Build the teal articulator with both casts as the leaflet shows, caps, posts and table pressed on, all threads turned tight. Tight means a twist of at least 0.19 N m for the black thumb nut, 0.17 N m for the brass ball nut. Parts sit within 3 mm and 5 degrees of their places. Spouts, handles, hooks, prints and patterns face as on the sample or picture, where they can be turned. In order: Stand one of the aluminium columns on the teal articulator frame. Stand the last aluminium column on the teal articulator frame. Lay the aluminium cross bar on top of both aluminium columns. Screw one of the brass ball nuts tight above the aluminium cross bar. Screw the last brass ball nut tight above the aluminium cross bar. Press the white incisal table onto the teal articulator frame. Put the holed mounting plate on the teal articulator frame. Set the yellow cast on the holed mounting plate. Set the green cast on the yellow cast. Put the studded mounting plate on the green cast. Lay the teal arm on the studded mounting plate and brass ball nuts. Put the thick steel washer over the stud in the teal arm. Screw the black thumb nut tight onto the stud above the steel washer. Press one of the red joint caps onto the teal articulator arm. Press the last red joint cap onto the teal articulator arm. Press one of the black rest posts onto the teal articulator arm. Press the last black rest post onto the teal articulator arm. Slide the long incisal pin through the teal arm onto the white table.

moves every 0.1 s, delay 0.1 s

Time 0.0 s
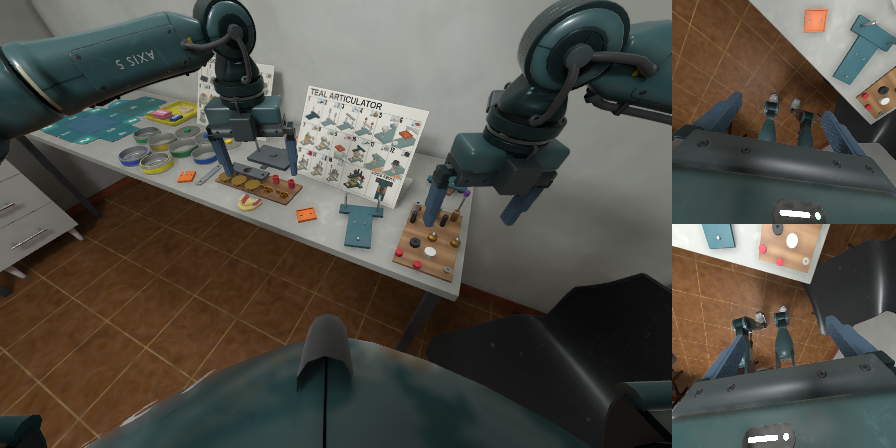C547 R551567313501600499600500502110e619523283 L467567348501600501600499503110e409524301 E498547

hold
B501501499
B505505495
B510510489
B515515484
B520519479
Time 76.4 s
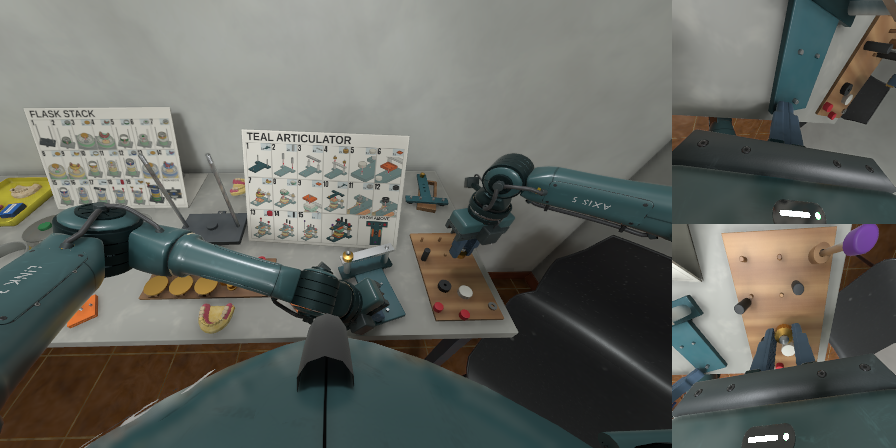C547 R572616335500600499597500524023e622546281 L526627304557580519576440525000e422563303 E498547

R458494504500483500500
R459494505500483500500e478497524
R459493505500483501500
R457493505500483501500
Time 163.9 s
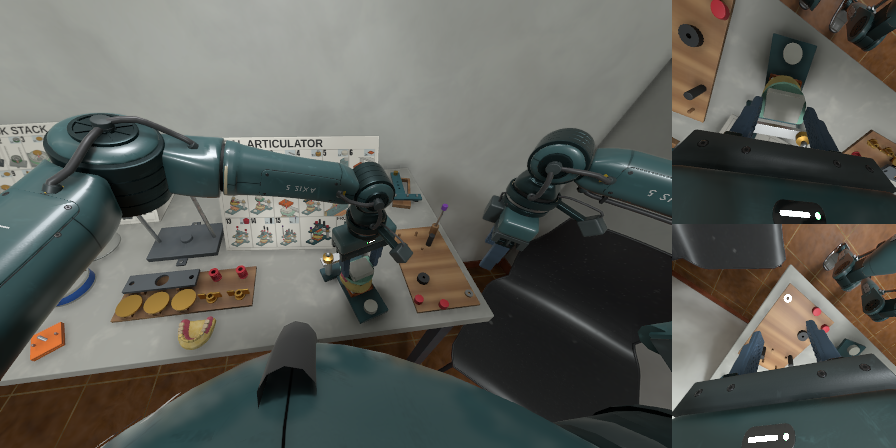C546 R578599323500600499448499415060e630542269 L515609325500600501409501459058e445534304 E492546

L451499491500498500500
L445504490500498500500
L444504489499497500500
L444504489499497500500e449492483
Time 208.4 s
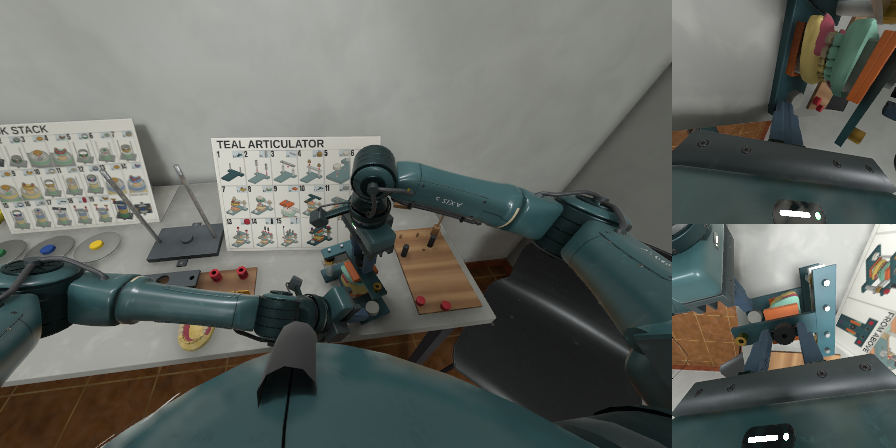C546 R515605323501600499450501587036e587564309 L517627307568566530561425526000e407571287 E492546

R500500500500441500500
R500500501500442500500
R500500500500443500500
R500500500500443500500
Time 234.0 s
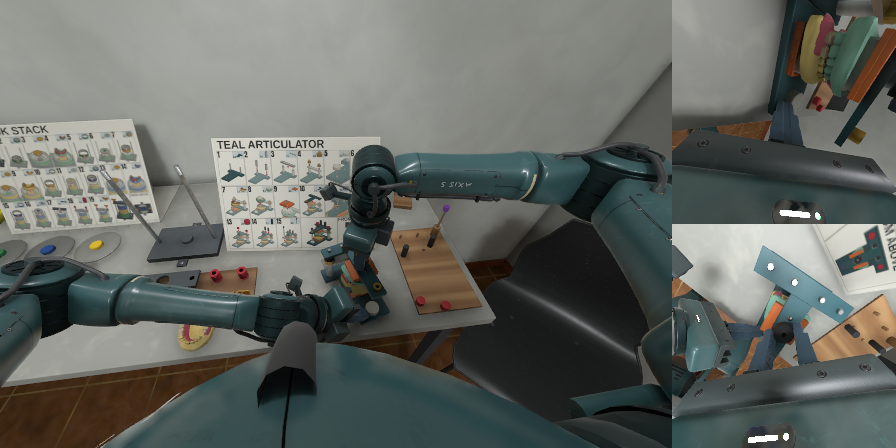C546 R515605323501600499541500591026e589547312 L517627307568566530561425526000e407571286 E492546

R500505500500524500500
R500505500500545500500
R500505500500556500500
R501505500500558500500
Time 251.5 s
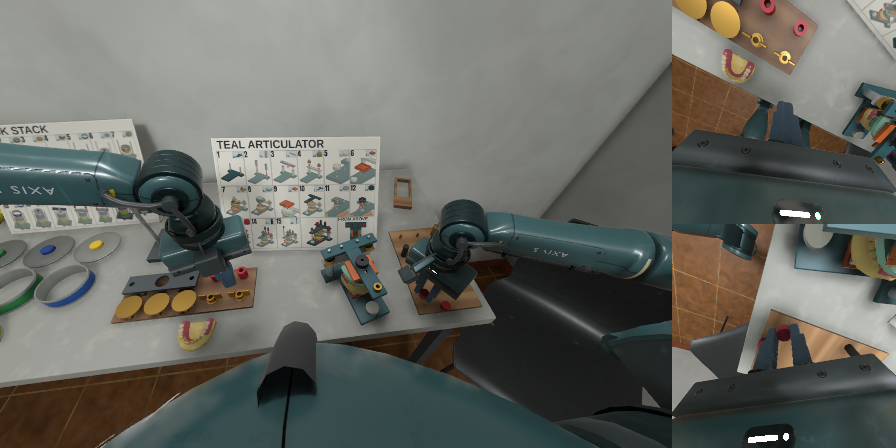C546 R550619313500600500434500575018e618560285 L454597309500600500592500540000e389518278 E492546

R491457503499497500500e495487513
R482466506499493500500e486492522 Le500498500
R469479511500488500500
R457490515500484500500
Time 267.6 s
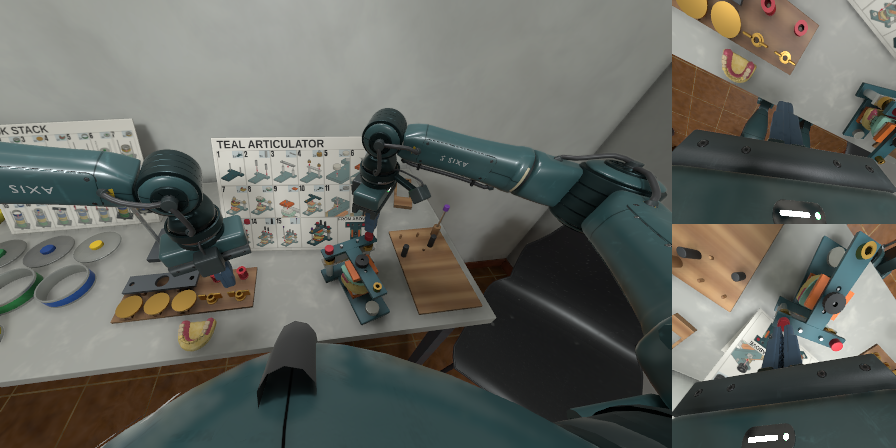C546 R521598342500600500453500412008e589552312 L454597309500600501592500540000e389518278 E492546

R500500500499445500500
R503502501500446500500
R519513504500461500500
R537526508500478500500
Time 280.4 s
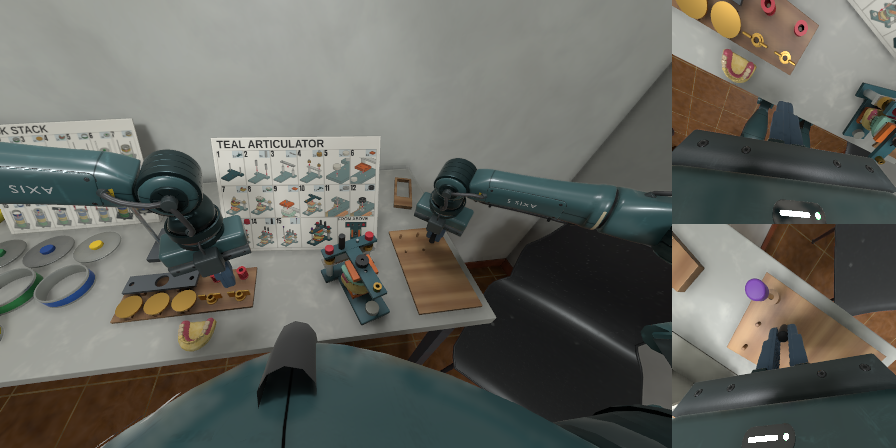C546 R566619354515597519580499440012e612552295 L454597309500600500592500540000e389518278 E492546

R470474491500497500500e490491512
R459478488500496499500
R456480487500495499500
R454480486499495500500
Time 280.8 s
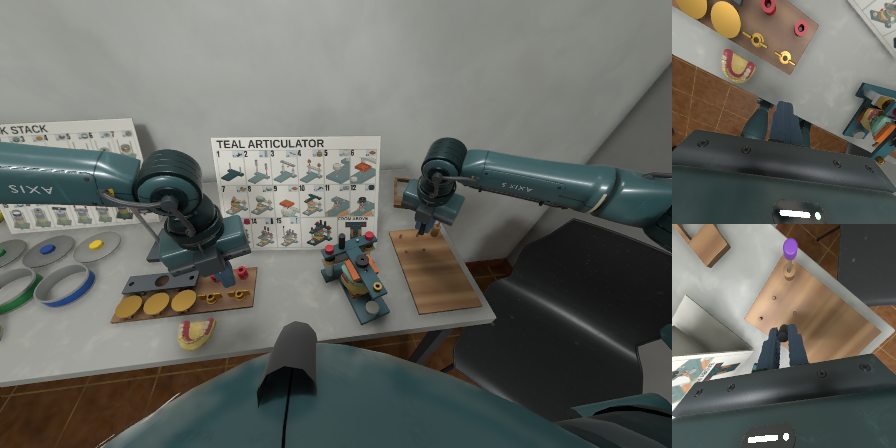C546 R553608350514597520583499444012e610549299 L454597309500600500592500540000e389518278 E492546

R454480486499495501500
R454479487500495500500
R455480486500495500500
R455480486500495500500
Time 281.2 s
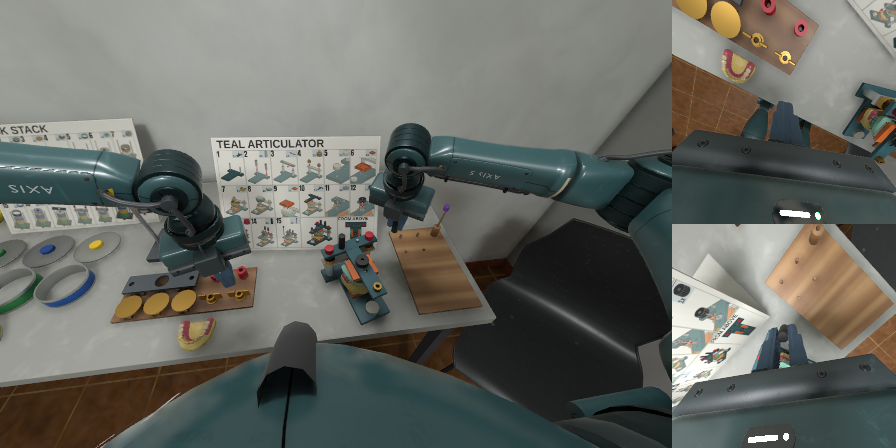C546 R534600344513597521587499450012e599547307 L454597309500600500592500540000e389518278 E492546

R456481487500495500500
R462488489500495500500
R472497492
R485511495
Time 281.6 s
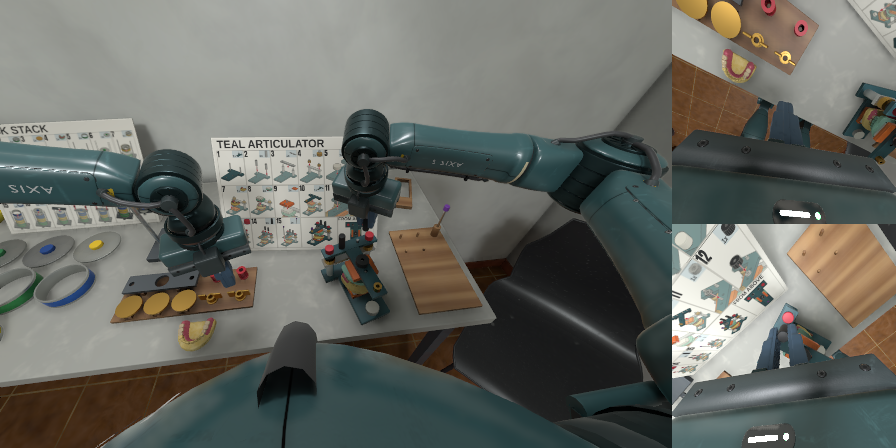C546 R517593339511597521590499456012e585545314 L454597309500600500592500540000e389518278 E492546

R495520498500499501500
R500516500
hold
hold
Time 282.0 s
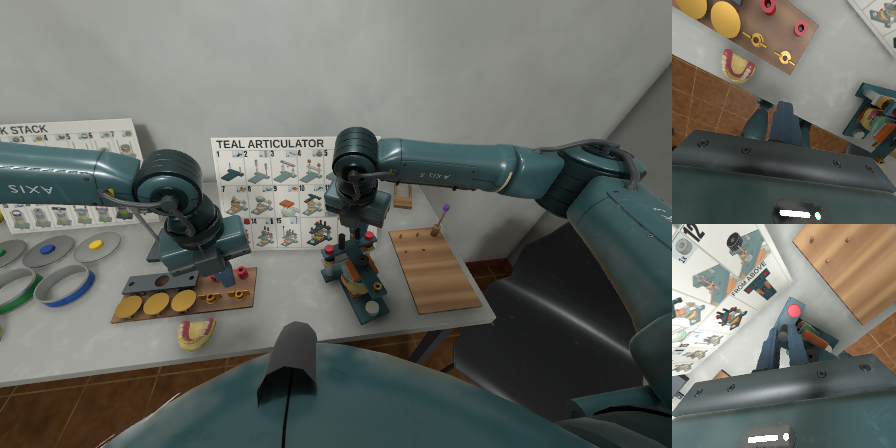C546 R514599339510597522590500457012e582548315 L454597309500600500592500540000e389518278 E492546

R500500500
R500501500
R500503500
R500504500499500499500
R499505500
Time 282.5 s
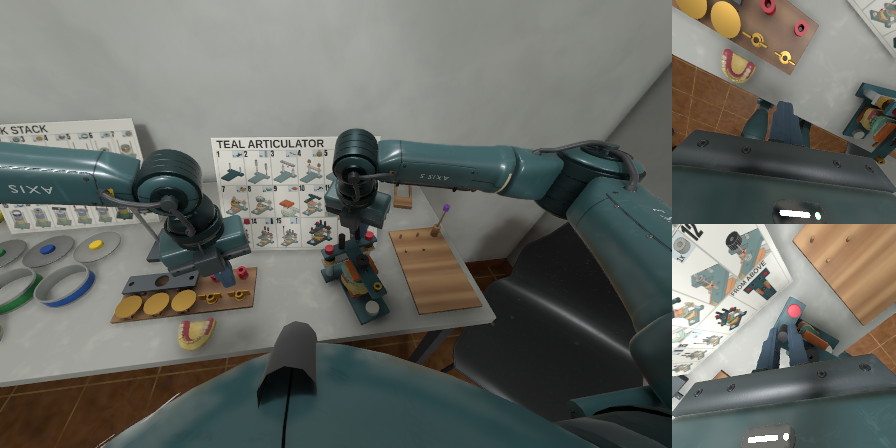C546 R514600339510597521590500457012e583548315 L454597309500600500592500540000e389518278 E492546

R499506500
R500507500
R501506501
R500504500
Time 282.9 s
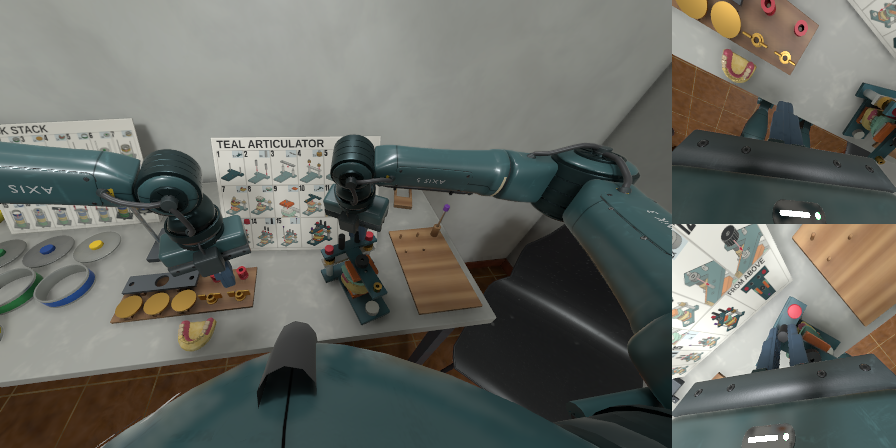C546 R514602339511597521590499457012e582549315 L454597309500600500592500540000e389518278 E492546

R500502500
hold
hold
R500501500500500500510
hold
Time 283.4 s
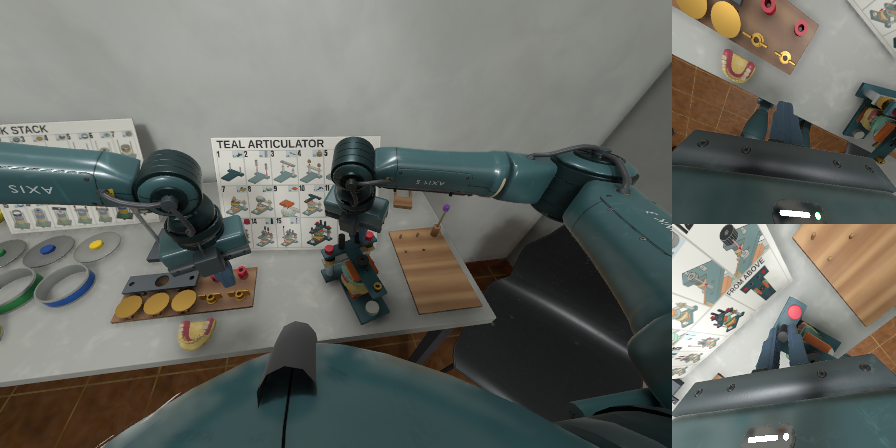C546 R514603339511597521590499457014e582550315 L454597309500600501592500540000e389518278 E492546

hold
hold
R500496500
R500489500
R500483500
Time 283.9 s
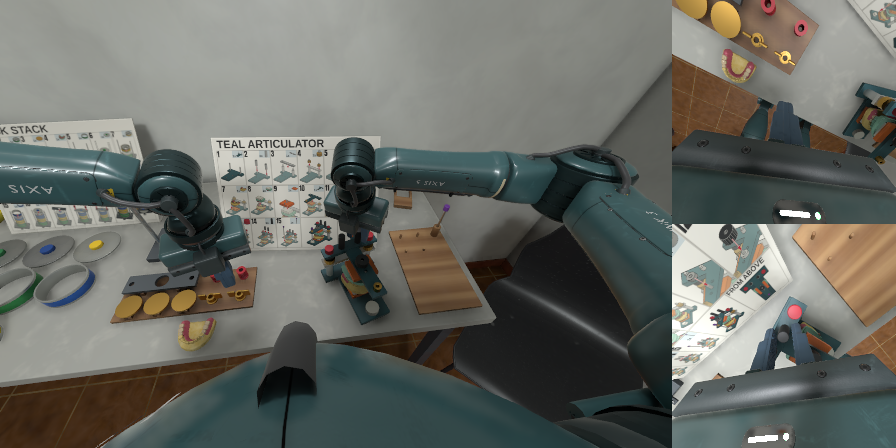C546 R514602339511597521590499457022e582549315 L454597309500600500592500540000e389518278 E492546

R500481500
R500485500497500502477
R500493500491500505500
R500499501486500507500
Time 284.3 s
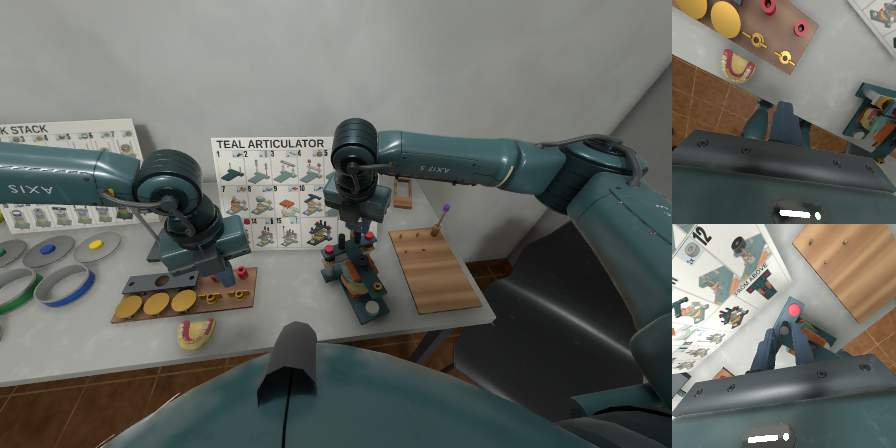C546 R514595339510598520590499457021e582546315 L454597309500600500592500540000e389518278 E492546

R500501500485500507500
R500502500488500505500
R500504500
R500506500
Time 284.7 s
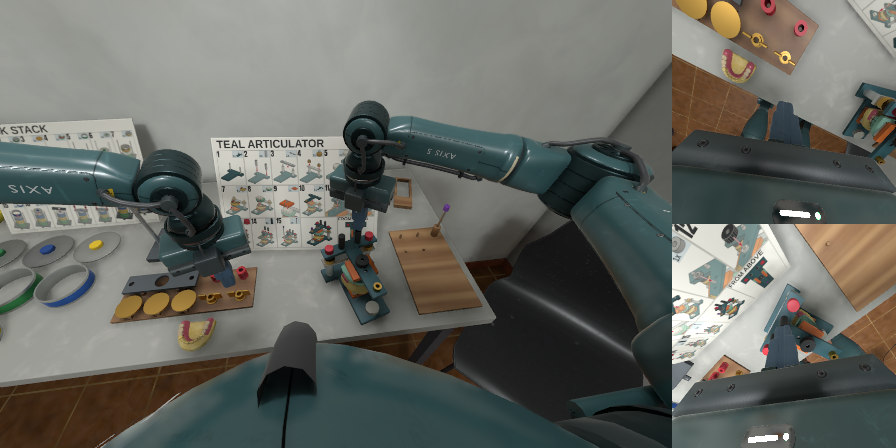C546 R514595339501600501590499457000e584548314 L454597309500600500592500540000e389518278 E492546

R500506500
R501507500
R501510500
R501515500
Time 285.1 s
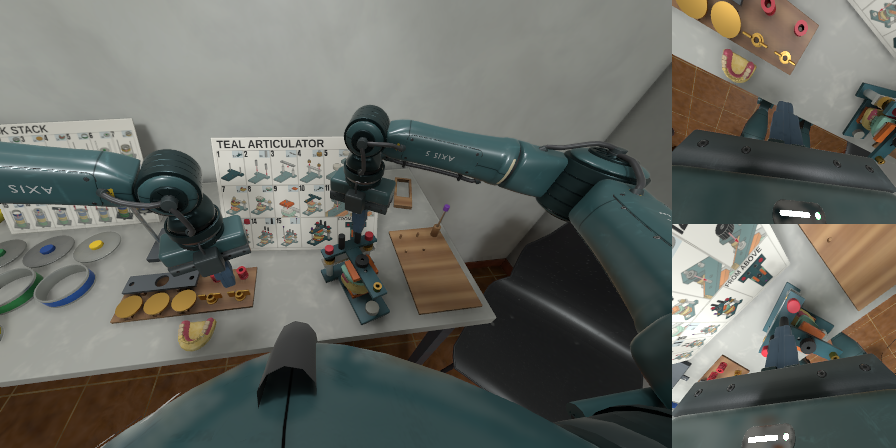C546 R514597339501600500590499457000e584549314 L454597309500600501592500540000e389518278 E492546

R501519500
R501521500
hold
hold
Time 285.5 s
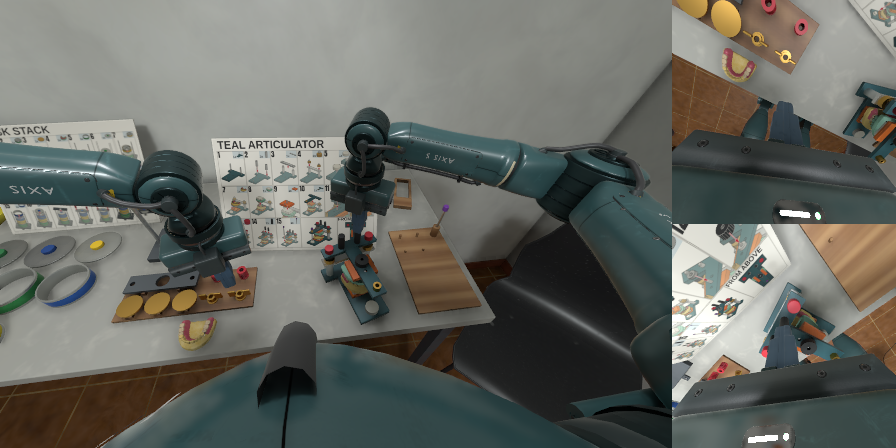C546 R514598340500600501590500457000e584550315 L454597309500600501592500540000e389518279 E492546

R501509500
R502497500
R508490503499501500500
R517486507500501501526
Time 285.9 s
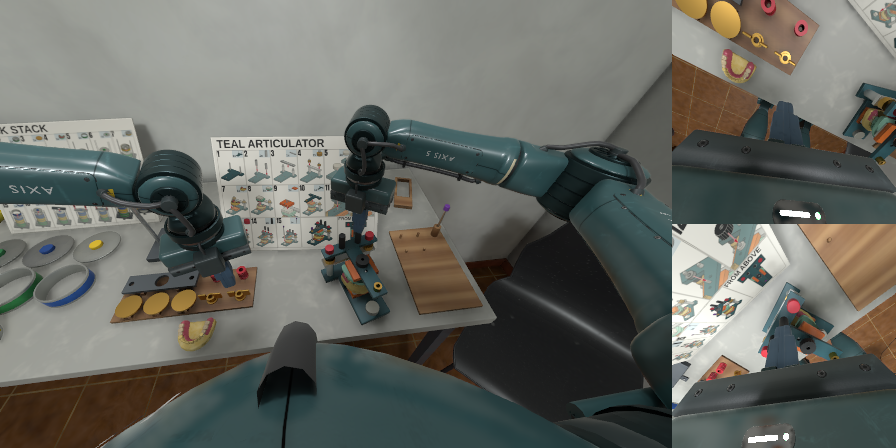C546 R515597339501600499590499457000e584549314 L454597309500600500592500540000e389518278 E492546

R530492512
R541500518
R547504520500501500500
R546504519
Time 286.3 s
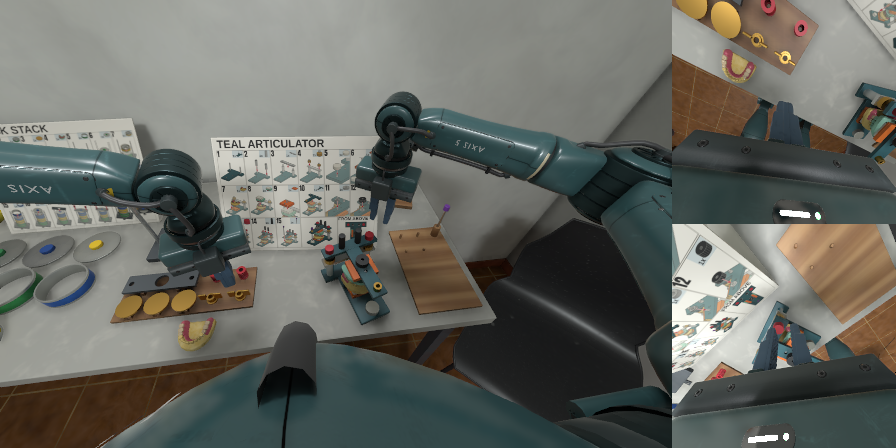C546 R528594345500600499590499456023e592547311 L454597309500600501592500540000e389518278 E492546

R546503519
R546504520501501499500
R546504520
R546504519500501500500
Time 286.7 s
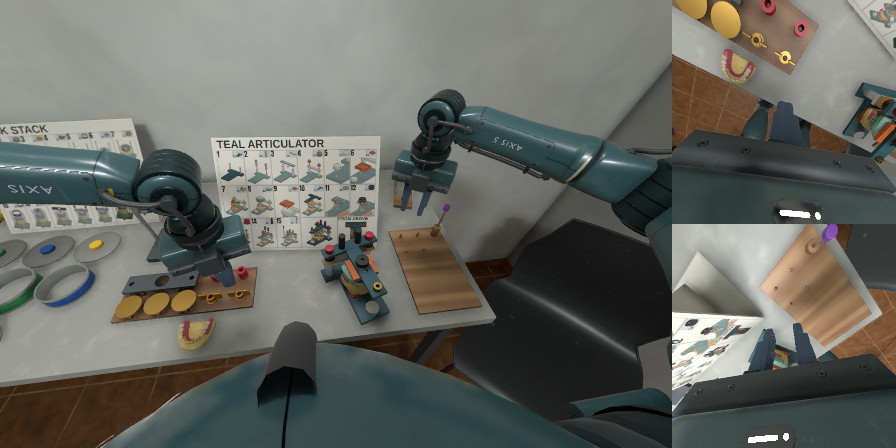C546 R548596353500600500589500455026e603547304 L454597309500600500592500540000e389518278 E492546

R547504519500501500500
R545505519500501500500
R538507516
R527509512
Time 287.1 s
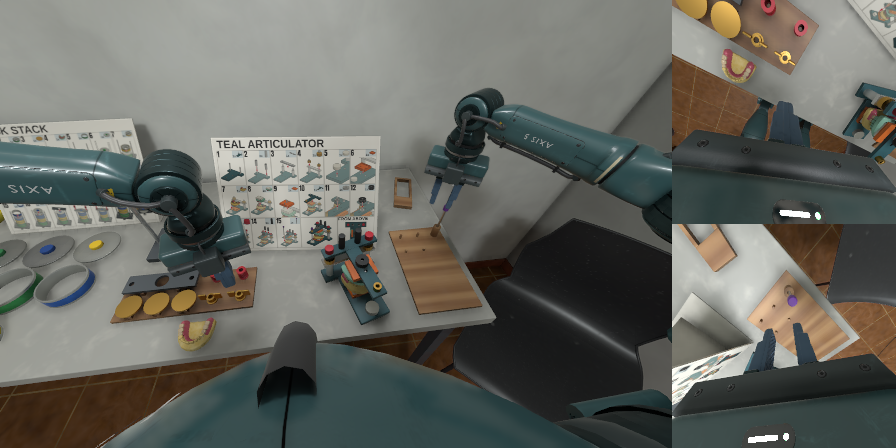C546 R566598361500600499589500454026e609546300 L454597309500600500592500540000e389518278 E492546

R515507507
hold
R500500500
hold
hold
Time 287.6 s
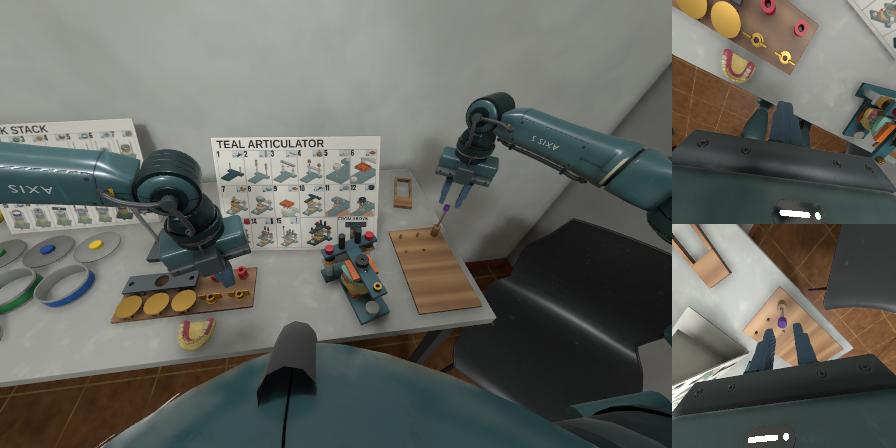C546 R572600363500600499589500454026e610547299 L454597309500600500592500540000e389518278 E492546

hold
R499500500
hold
R499500500
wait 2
R501504503500501501500
R502508505500501502500
R501514504
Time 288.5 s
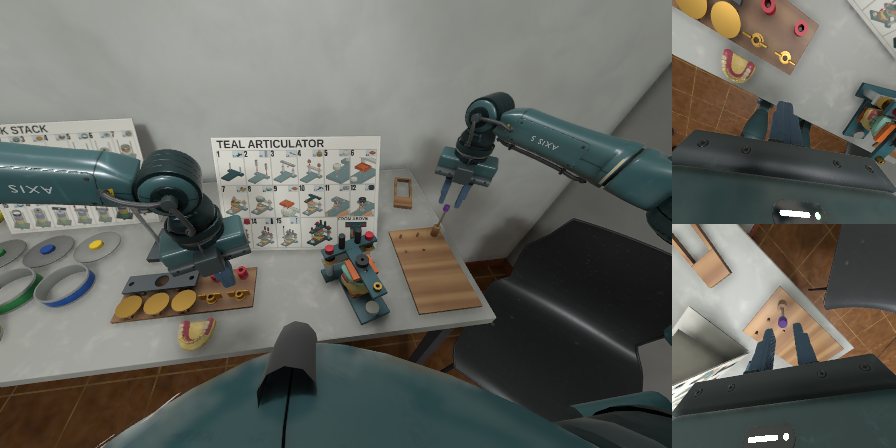C546 R572600363500600499589500454026e610547299 L454597309500600500592500540000e389518278 E492546

R500517502500500501500
R500515500
R501511500
R501506500
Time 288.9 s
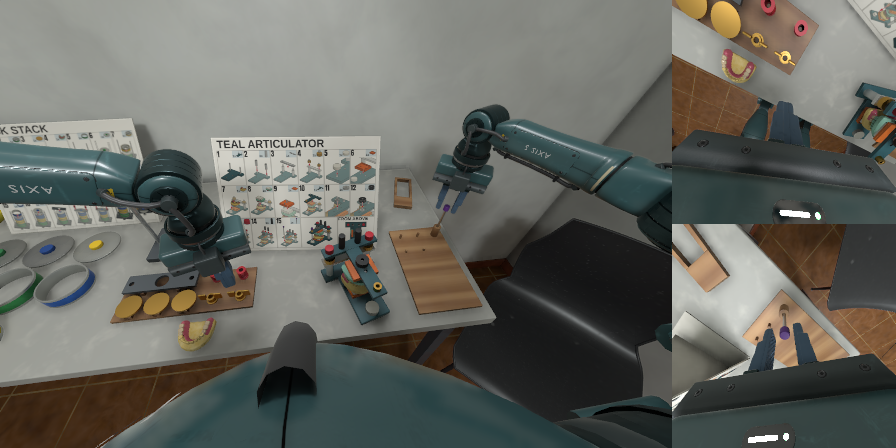C546 R572606364498600499588502453026e609549299 L454597309500600500592500540000e389518278 E492546

hold
R500500500
R500500500500500500474
hold
hold
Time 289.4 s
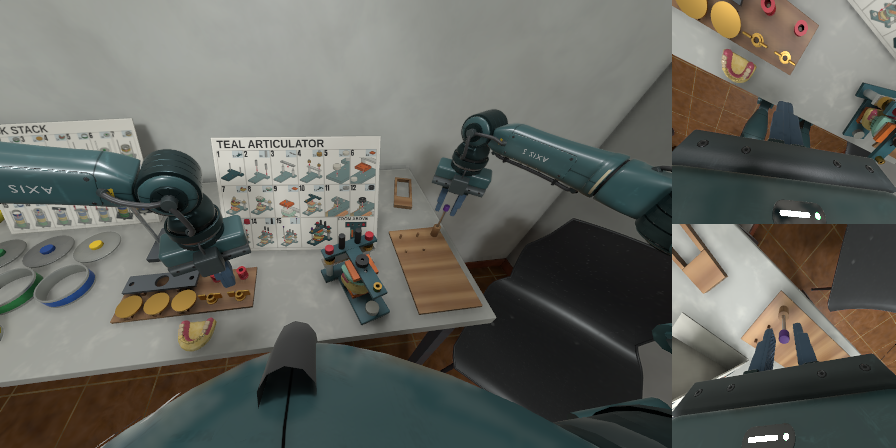C546 R572608364498600499588502453025e609550299 L454597309500600500592500540000e389518278 E492546

hold
hold
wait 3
R500495500
R500486500
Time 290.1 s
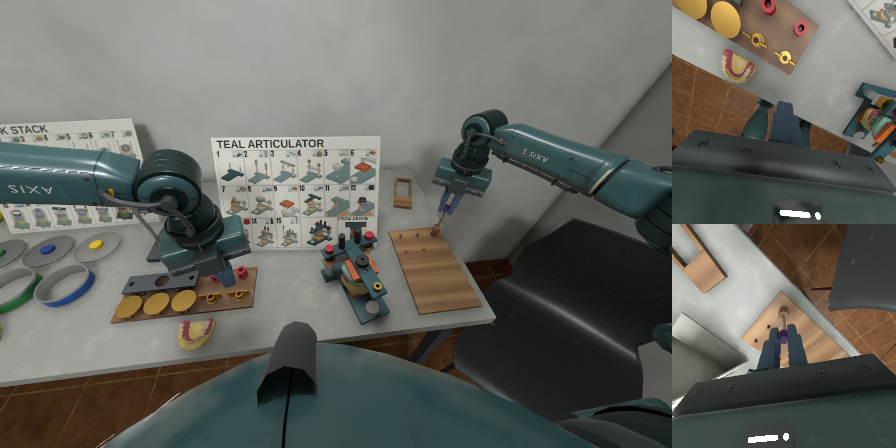C546 R572608364498600499588502453011e609550299 L454597309500600500592500540000e389518278 E492546

R500478500
R500476500
R498477497500498500500
R492479490500494500500
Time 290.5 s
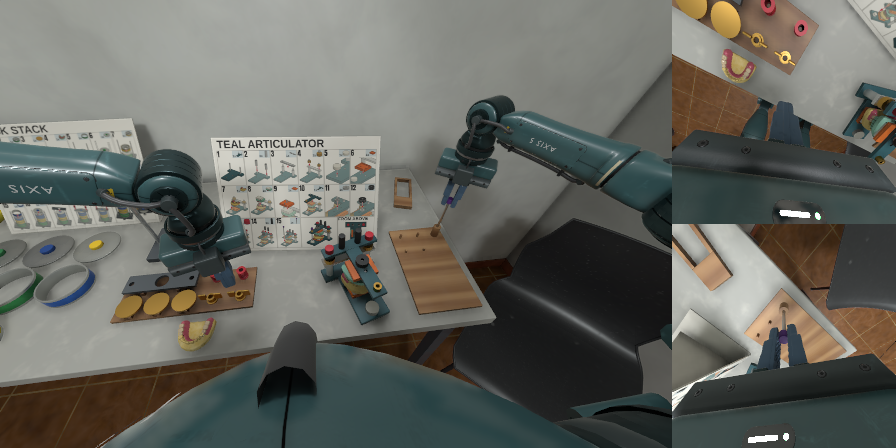C546 R572600364498600499588502453011e609547299 L454597309500600500592500540000e389518278 E492546

R483482482500489500500e505492496
R475486474500484500500e506492495
R471489469499482500500
R470490467499481499500
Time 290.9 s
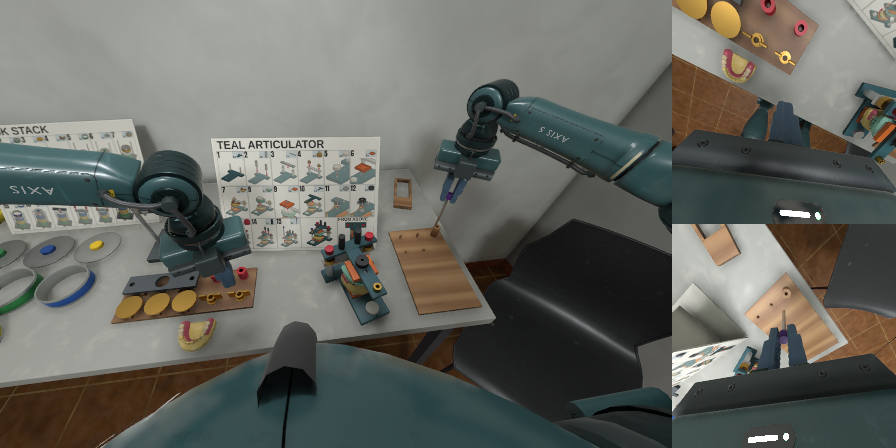C546 R566593358498600500594502467011e611544298 L454597309500600500592500540000e389518278 E492546

R470490467500481499500
R470490467500480500500
R470490467500480500500
R470490467500480500500
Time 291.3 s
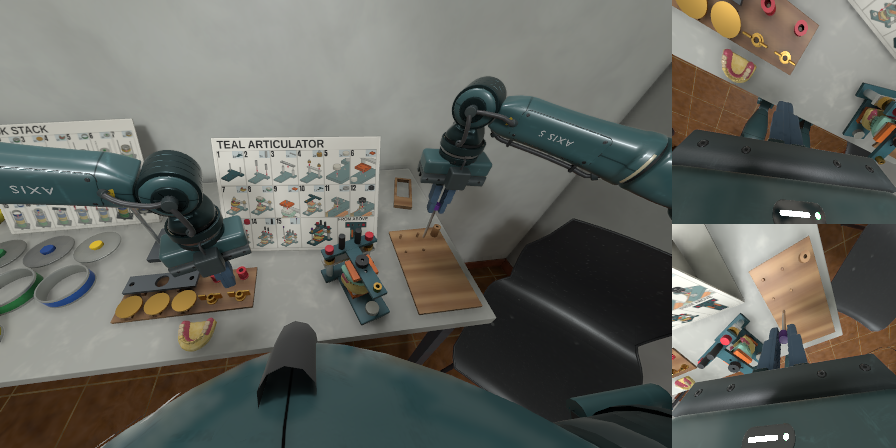C546 R554589344499600499600501494011e612543297 L454597309500600500592500540000e389518278 E492546

R469490467500481500500
R470490468499481500500
R470490467499480500500
R470490467500481500500
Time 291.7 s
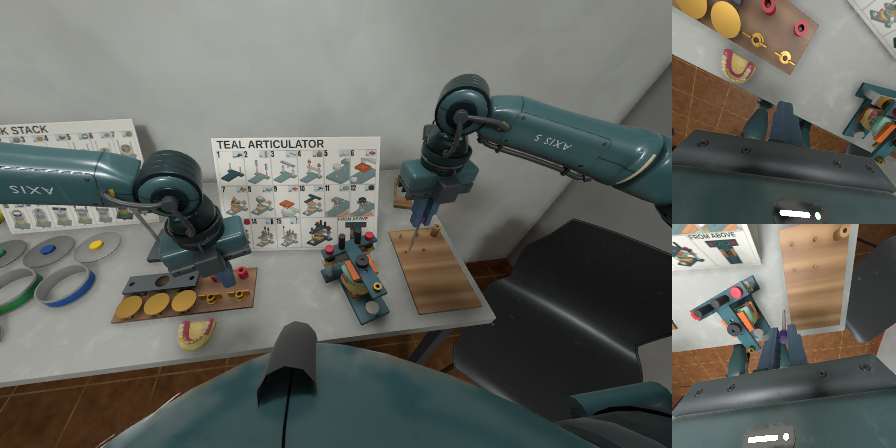C546 R541585330500600499597500523011e608542300 L454597309500600500592500540000e389518278 E492546

R470489467500481500500
R470489467500480500500
R472493470500482500500
R477499475500486500500e481496512
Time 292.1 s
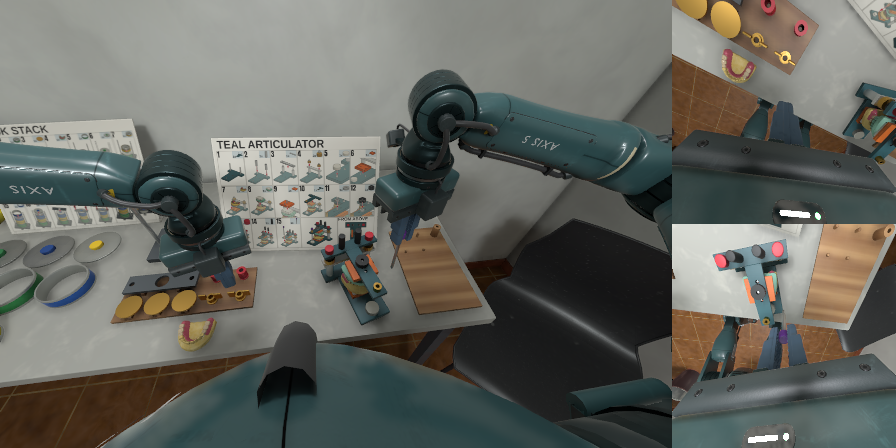C546 R528580316500600500587500549011e601541306 L454597309500600500592500540000e389518278 E492546

R485502484499491500500
R494501493499496500500
hold
hold
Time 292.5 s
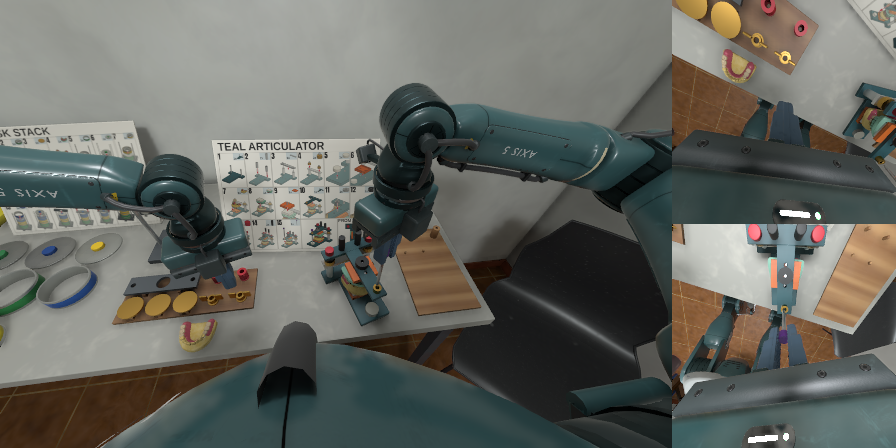C546 R522581309501600499579500562011e595541310 L454598309500600501592500540000e389518279 E492546

hold
hold
R500503501
R500505501500500499500
R500506500
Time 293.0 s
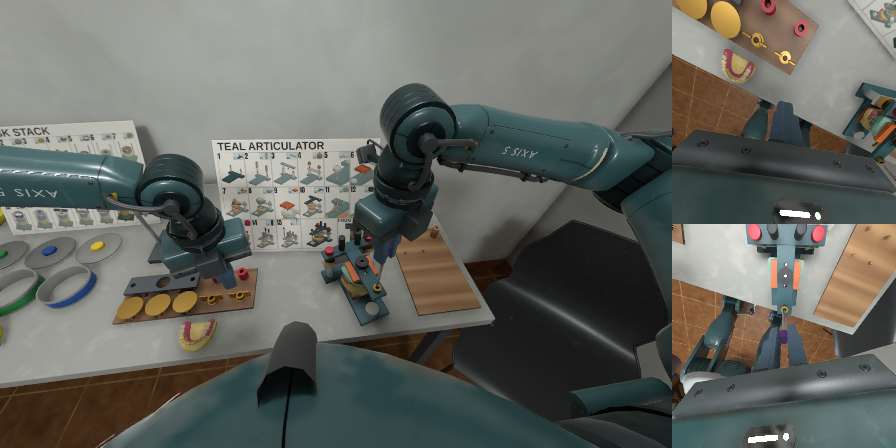C546 R522582309501600499579500561011e595542310 L454598309500600500592500540000e389518279 E492546

R500506500
R500506499
R500505500
R500503500
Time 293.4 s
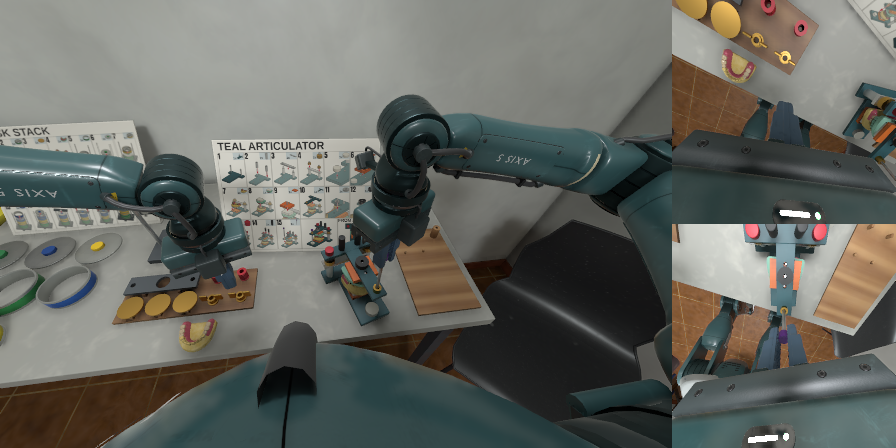C546 R522584309501600499579500562011e595543310 L454598309500600500592500540000e389518279 E492546

hold
hold
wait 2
R500509500
R500518500
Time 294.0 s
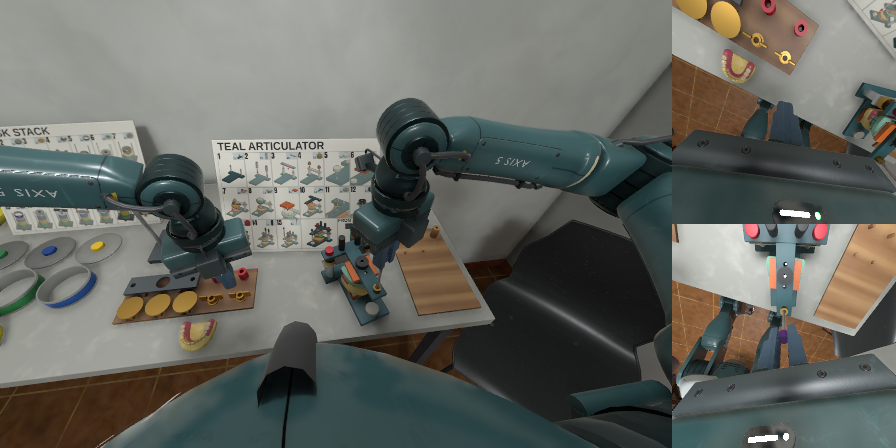C546 R522585309501600499579500561011e595543310 L454598309500600500592500540000e389518279 E492546

R501522500
R500522500
R500522500
R500522500
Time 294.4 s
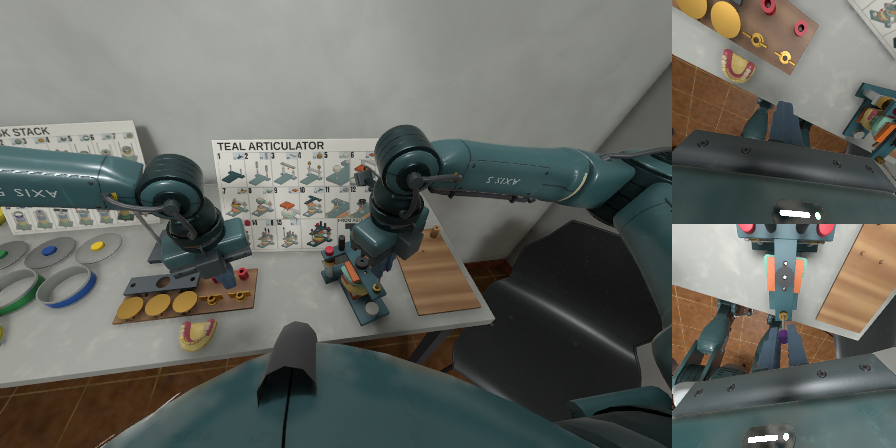C546 R522593309501600499579500562011e595547309 L454598309500600500592500540000e389518279 E492546

R500522500
R500521500501500500500
R500516500
R500511500
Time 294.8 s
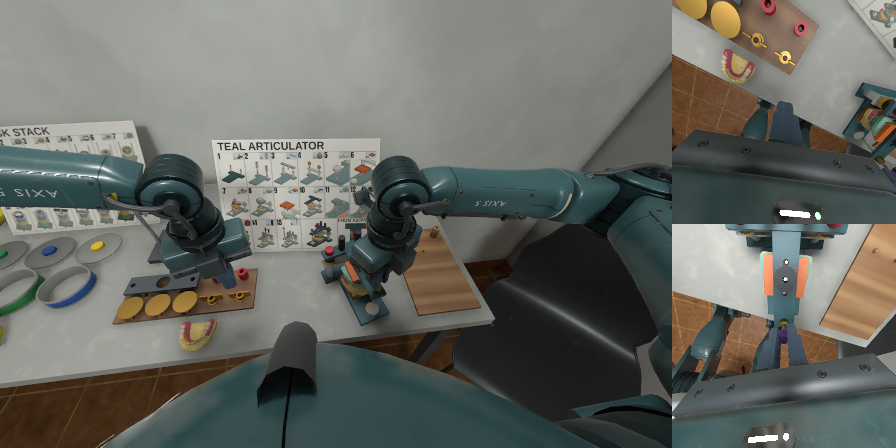C546 R522602309501600499579499561011e596552308 L454598309500600500592500540000e389518279 E492546

R500506500
hold
hold
R500500499
R501500498
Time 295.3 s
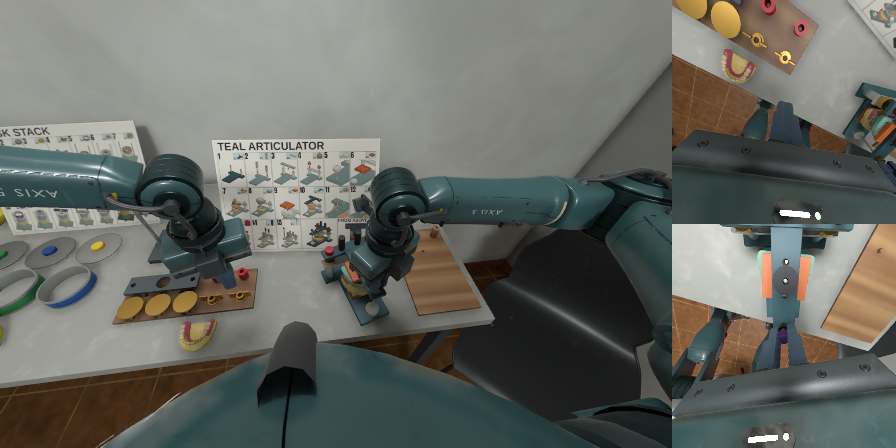C546 R522605309501600500579499561011e596553308 L454598309500600501592500540000e389518279 E492546

hold
hold
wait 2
R500501500499500500512
hold
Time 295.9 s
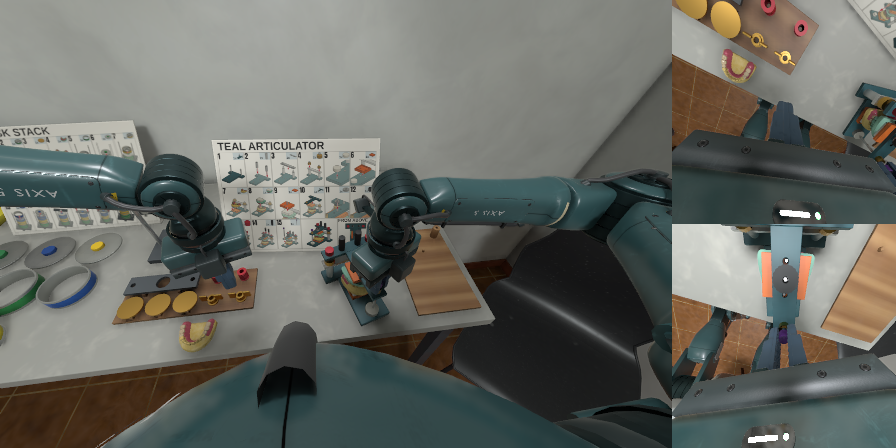C546 R522605309501600500579499561011e596553307 L454598309500600500592500540000e389518278 E492546

R500500500500500500500
hold
R500497500
R501484500
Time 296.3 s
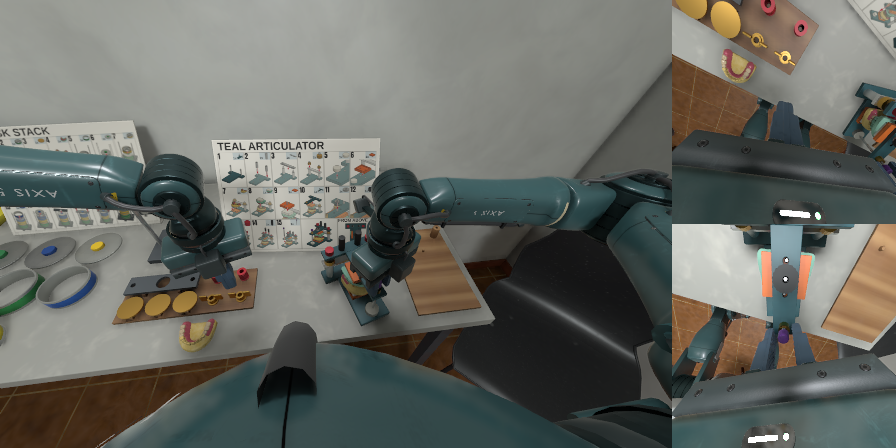C546 R522605308501600499579499561023e596553307 L454598309500600500592500540000e389518279 E492546

R505472501500501500500
R522477506500506500500
R539491511500510500500
R551500514500513500500
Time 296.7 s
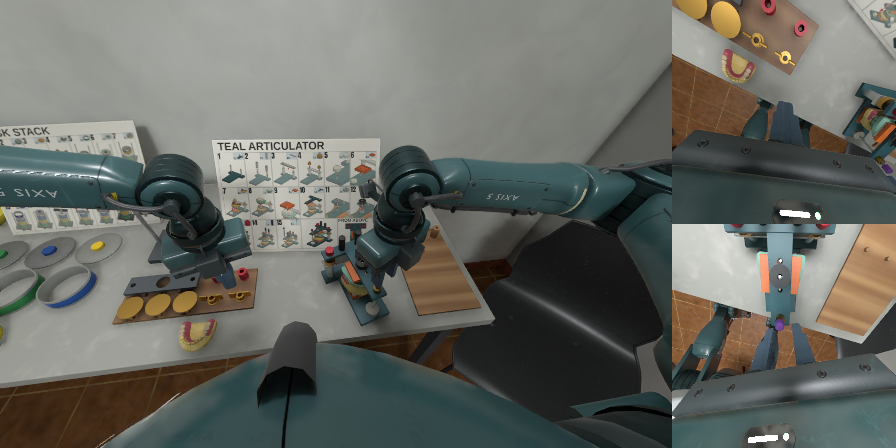C546 R526597310501600500581499559023e600549306 L454598309500600500592500540000e389518279 E492546

R553503514500513500500
R554503514500514500500
R554503514500514500500
R554503514500514500500
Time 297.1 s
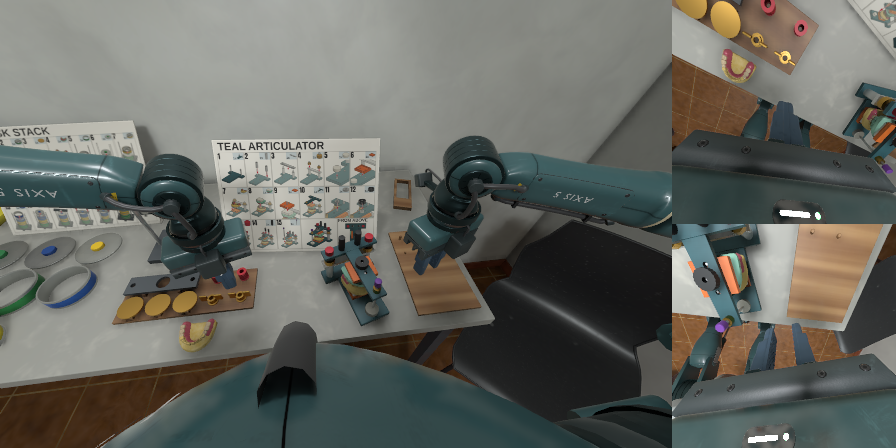C546 R547597315501600499590500543023e617547291 L454598309500600500592500540000e389518278 E492546

R554503514500513500500
R554503515500513500500
R550503514500513500500
R532502509501509499500
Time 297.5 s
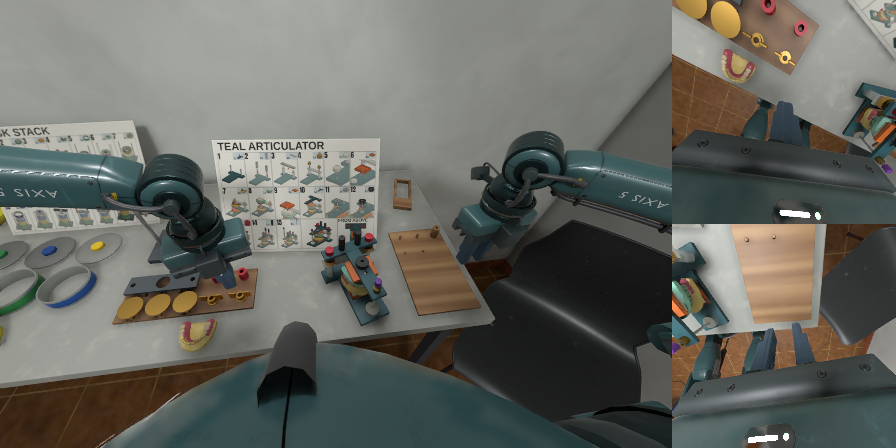C546 R570599321500600499597500524023e628543274 L454598309500600500592500540000e389518279 E492546

hold
R500500500
hold
hold
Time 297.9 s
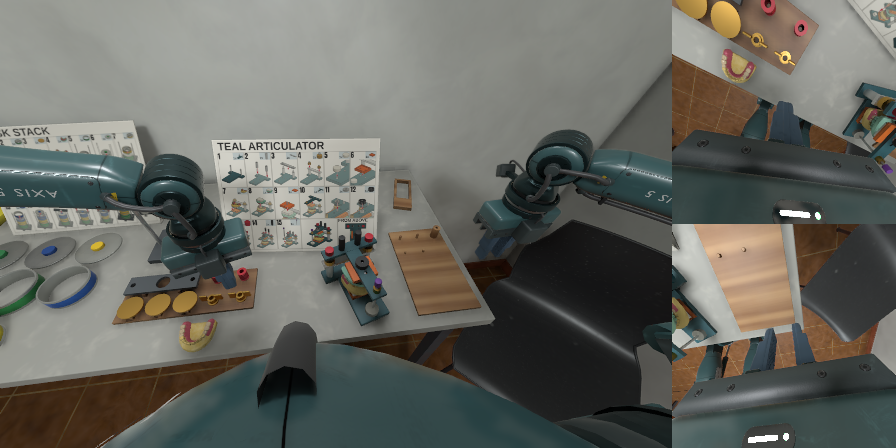C546 R578599323501600500599499516023e630542269 L454598309500600500592500540000e389518278 E492546

R500500500
hold
hold
hold
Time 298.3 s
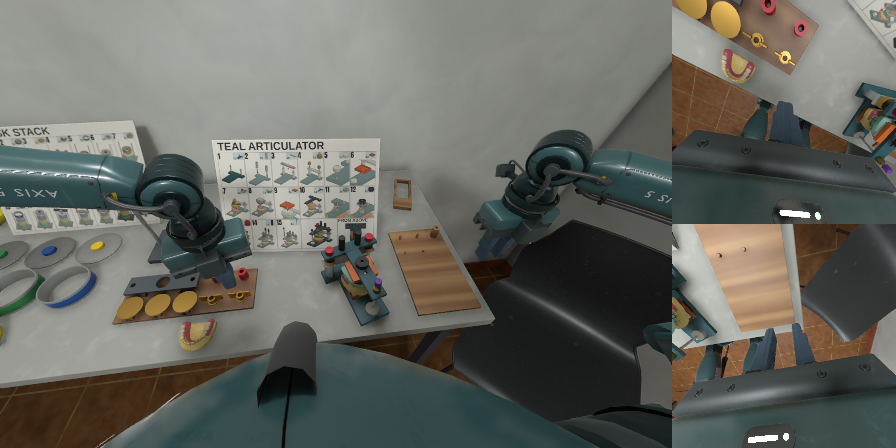C546 R578599323501600500599499516023e630542270 L454598309500600500592500540000e389518279 E492546

hold
hold
hold
hold
